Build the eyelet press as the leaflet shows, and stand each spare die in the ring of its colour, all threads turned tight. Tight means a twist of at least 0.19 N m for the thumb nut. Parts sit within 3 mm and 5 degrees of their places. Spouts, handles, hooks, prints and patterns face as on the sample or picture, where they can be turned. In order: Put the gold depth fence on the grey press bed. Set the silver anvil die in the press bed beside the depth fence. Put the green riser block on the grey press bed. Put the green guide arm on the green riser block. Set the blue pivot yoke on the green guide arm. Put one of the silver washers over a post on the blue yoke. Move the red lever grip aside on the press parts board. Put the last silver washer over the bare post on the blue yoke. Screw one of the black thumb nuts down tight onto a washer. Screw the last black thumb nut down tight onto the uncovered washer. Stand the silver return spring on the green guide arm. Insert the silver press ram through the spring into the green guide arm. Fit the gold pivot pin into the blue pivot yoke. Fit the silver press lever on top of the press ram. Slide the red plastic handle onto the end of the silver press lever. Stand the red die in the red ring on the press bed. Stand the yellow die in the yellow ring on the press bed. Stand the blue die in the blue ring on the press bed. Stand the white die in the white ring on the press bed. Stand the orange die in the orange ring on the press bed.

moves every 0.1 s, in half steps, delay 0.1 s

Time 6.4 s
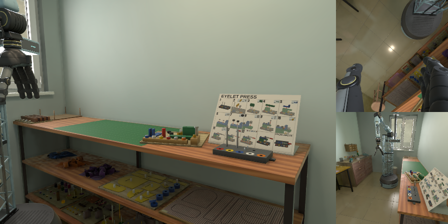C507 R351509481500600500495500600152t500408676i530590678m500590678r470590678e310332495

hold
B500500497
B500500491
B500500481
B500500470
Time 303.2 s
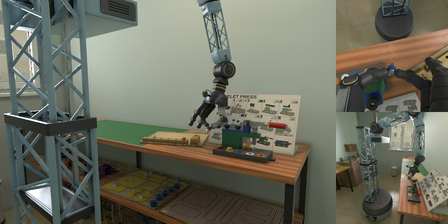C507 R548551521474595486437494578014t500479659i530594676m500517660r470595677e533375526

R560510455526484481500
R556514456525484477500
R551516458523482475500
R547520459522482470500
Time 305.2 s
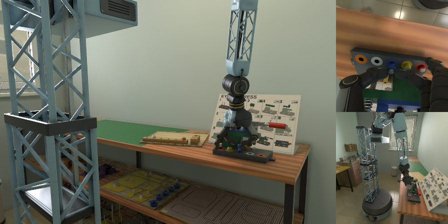C507 R576567502515595527413500549014t500479659i530594676m500517660r470595677e558389455

R498506502
R498510500
R500510500
R500500500
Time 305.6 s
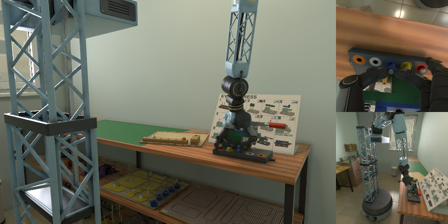C507 R576569502516595528413500549014t500479659i530594676m500517660r470595677e558391455

R500498500
hold
hold
hold
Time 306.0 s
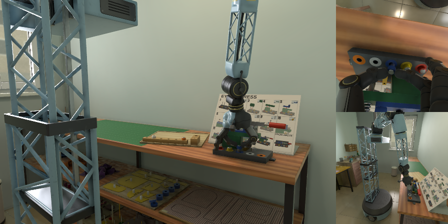C507 R576569502516595528413500549014t500479659i530594676m500516660r470595677e558391455

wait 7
R500498498
R500496498
R500494500496500496500
R498496502488500486500e494484584
R498498504482500482500
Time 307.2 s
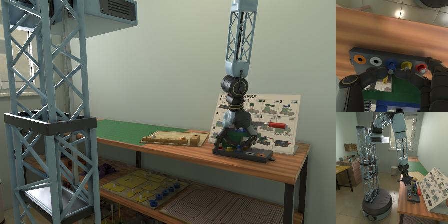C507 R576568502517595527413502549014t500479659i530594676m500516660r470595677e558390457

R500500504486500486500
R500504500
R500506496
R500508498
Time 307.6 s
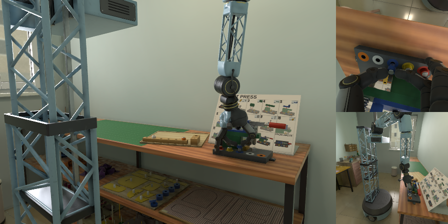C507 R576568502526595519414514549014t500479659i530594676m500516660r470595677e557388473

R500508504
R498498502
hold
hold
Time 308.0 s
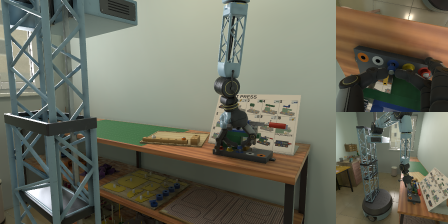C507 R576569502526595518414514549014t500479658i530594676m500517660r470595677e557388474

R500500500
hold
hold
hold
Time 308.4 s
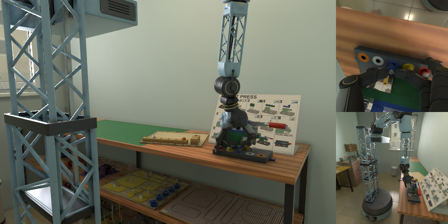C507 R576569502526595518414514549014t500479658i530594676m500516660r470595677e557388474

hold
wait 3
R500496500
R500494500
R500496500503500506500
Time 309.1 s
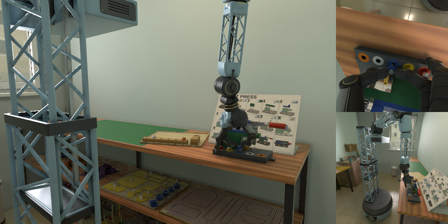C507 R576568502526595518414514549014t500479658i530594676m500516660r470595677e557387474

R500498500507500513500
R502498498506500515500
R500500498505500513500
R500500502503500508500
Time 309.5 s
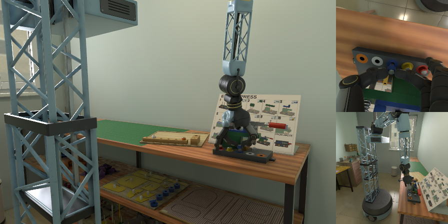C507 R576568502517596522413504549014t500479658i530594676m500516660r470595677e558388465

hold
hold
hold
hold
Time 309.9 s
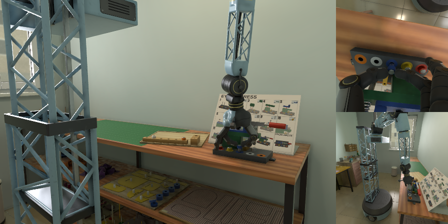C507 R576568502515596522413503549014t500479658i530594676m500516660r470595677e558388464

R500500500500502502500
R502500500499502506500
R502504500
R500506500
R498508500
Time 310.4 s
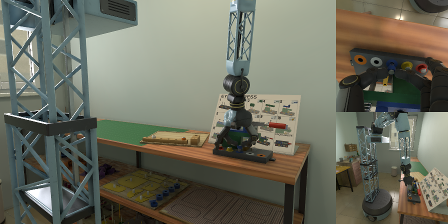C507 R577569502513597522413500550014t500479658i530594676m500516660r470595677e558388463

R500508500
R500510500
R500510500
R500510500
